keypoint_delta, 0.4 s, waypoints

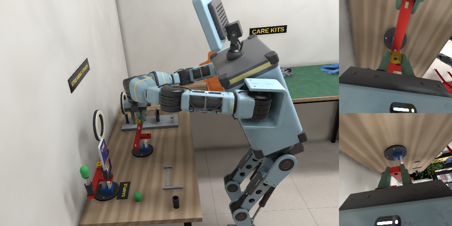R -226 766 1403, 0 77 -64, 100 0 -1, 26. L -227 718 1287, 0 100 0, 100 0 -1, 29. Base. Camera 1703, -4 47 88, 100 9 0

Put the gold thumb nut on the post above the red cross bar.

R500500500527500500476500500 L499506499472500499529500499 B500500500
